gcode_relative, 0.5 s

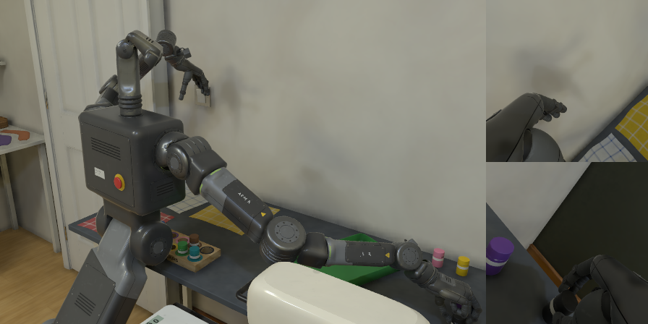R 336 -851 46, 12 -22 -97, 44 -87 25, 26, tips 15 27 124, 24 66 125, 7 69 125, -10 40 61, -21 40 55. L 418 201 445, 0 0 -100, -99 10 0, 96, tips 15 12 123, 21 -106 124, 4 -106 125, -13 -107 122, -28 -104 102. Base. Camera -760 -1121 831, 69 63 -35, 67 -74 0

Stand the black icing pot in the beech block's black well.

T1 G91 G1 X-0.6 Y2.0 Z12.7 A0.0 B0.0 C0.0 S11.0
T1 M100 (thumb) 0.0 1.3 -0.1
T1 M100 (ring) 0.1 0.9 -4.1
T1 M100 (little) -0.9 1.0 -3.9
